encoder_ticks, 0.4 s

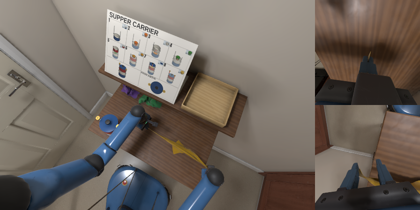R joints 15 -4 100 -6 -86 -35, 431 -333 64, 14 -14 -98, -34 92 -18, 45. L joints -8 11 83 10 -93 90, 501 121 70, 0 -17 -99, 99 -14 2, 2. Torso joints 786. Base. Camera 293 -52 1037, 36 17 -92, 47 -88 2
2218,2002,3188,1983,1069,1644,45,1962,2175,2997,2160,985,3071,2,786,0,0,2048

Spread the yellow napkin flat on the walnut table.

2167,2028,3148,1844,1028,1618,50,1971,2175,3000,2136,981,3066,0,786,0,0,2048
